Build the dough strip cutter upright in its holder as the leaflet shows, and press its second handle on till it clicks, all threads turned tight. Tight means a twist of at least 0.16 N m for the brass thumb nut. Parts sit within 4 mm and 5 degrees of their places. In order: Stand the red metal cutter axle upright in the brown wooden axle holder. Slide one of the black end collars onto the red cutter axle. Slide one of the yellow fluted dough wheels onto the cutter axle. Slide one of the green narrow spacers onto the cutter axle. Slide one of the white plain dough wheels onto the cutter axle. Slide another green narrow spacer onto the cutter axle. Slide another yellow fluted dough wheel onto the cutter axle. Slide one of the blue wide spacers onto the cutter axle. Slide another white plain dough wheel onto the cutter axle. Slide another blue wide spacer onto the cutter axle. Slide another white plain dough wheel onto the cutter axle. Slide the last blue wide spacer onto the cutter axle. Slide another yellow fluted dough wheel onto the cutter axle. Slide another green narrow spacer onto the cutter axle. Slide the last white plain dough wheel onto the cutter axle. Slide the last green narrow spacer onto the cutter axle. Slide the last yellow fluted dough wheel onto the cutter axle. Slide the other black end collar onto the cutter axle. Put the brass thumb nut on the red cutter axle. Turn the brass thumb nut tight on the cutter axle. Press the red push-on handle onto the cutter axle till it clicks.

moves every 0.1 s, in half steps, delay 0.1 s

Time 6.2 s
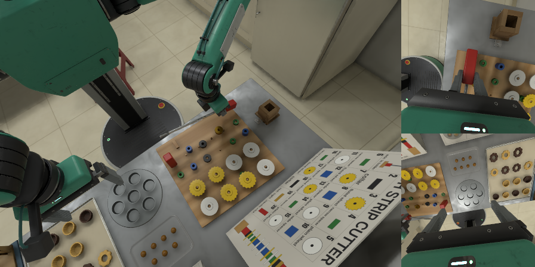C564 R437603265500600500419500441110e345564254 L505653346518598510556498417026e527571418

L556472502472498540500e494526599
L556472502472498540500e490522580
L554472501472498540500
L556472502472498540500
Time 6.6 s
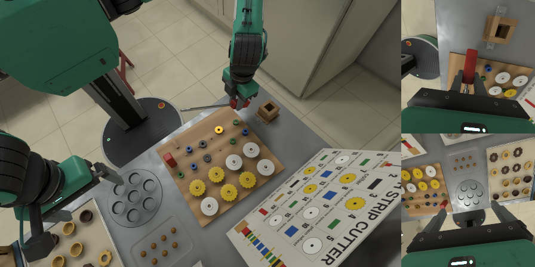C564 R437604265500600500419500441110e345564254 L517647346487598489557498418026e526577442

L557470504472500540500
L555468505472500540500
L554468504472498537500
L551472503472498540500
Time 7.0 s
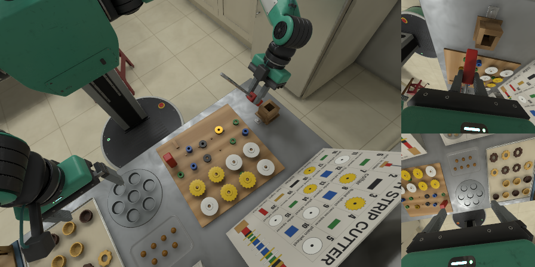C564 R437603265500600500419500441110e345564254 L530641347458585468558498418026e524583451

L548480503472500540500
L549496504474498536500e507514475
L547510504476498532500
L528514502482500523500
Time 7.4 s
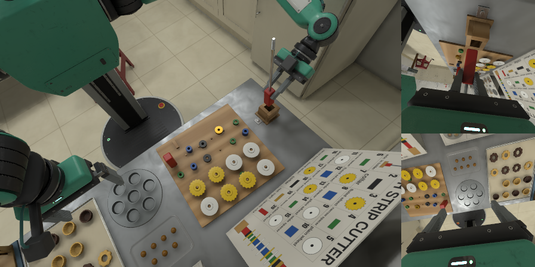C564 R437603265500600500419500441110e345564254 L542639348436561453559499419026e524587450

L507512500490500514500
Re503502500 L496506501e501518492
L494504502498500501500
hold
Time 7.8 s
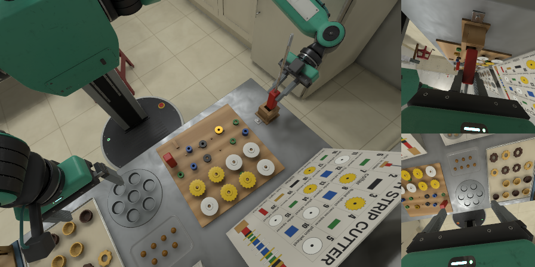C564 R437603265500600500419500441110e345564254 L544642348431551449559499419026e525591447

hold
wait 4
L496496501
hold
L497496500
